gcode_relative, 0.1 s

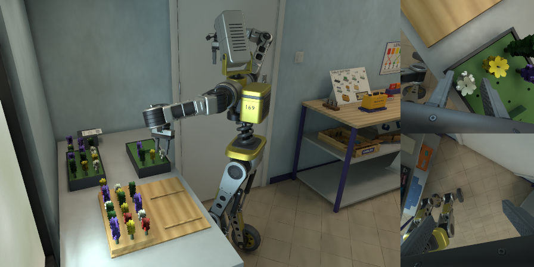R 297 -358 475, 0 0 -100, 0 -100 0, 110. L 331 270 112, -3 26 -96, 100 10 0, 44. Base. Camera -467 1410 839, 41 -81 -41, -89 -45 0

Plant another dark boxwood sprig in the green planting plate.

T2 G91 G1 X-0.1 Y0.9 Z18.2
